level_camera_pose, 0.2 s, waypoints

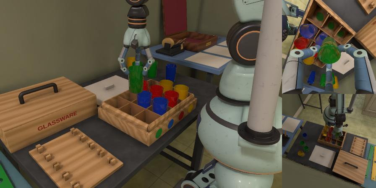R -9 280 729, 0 100 1, -83 0 56, 50, tips 0 -33 146, 30 17 146, -27 16 146. Base. Camera 482, 1 46 89, 100 -3 0
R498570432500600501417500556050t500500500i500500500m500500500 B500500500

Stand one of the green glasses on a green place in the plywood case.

R495570421499600500412499548036t500519494i478483490m518490492
